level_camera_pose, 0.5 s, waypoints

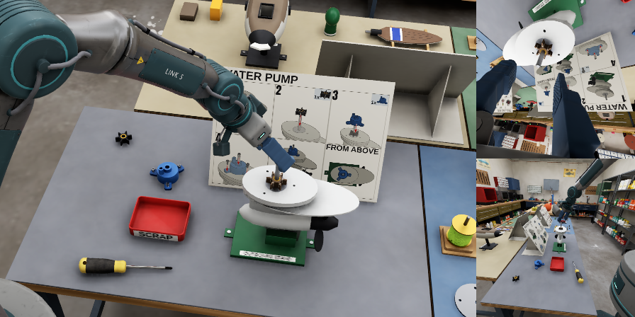R 79 895 880, 40 86 32, -62 -1 79, 64. Base. Camera 1192, 2 73 68, 100 -3 0
R520724470540586532438499579064 B500500500

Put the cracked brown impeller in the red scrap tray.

R523725467540586531438500579064
